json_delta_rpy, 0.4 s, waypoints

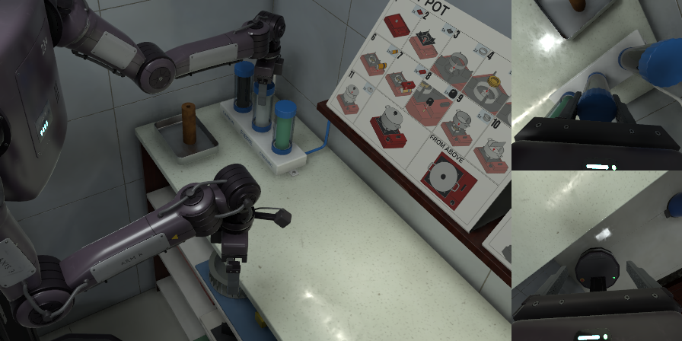R 443 -29 175, 0 0 -100, 0 -100 0, 110. L 516 580 156, 0 0 -100, 19 98 0, 56. Base. Camera 437 -746 1082, 4 74 -67, 100 -1 5

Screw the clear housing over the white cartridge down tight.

{"right": {"position": {"x": -0.4, "y": -0.5, "z": 0.1}, "rotation": {"roll": 0.1, "pitch": -0.1, "yaw": 0.0}}, "left": {"position": {"x": -1.2, "y": -1.4, "z": 1.3}, "rotation": {"roll": -0.5, "pitch": -0.3, "yaw": -11.5}, "grip": 0.43}}
